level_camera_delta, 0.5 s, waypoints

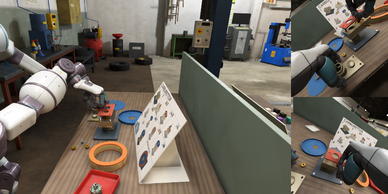R -225 447 915, 14 99 2, 98 -14 -12, 0, tips 24 45 133, 27 67 136, 9 56 79. L -285 536 1111, 0 100 0, -99 0 17, 64, tips 21 -16 153, 33 -100 154, 9 -101 154. Base. Camera 578, 1 38 93, 100 -3 0

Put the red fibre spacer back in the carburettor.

R500506500501499501500t505521488i505480485m500499501 L500500500500500500499t500500500i500500500m500500500 B500500500
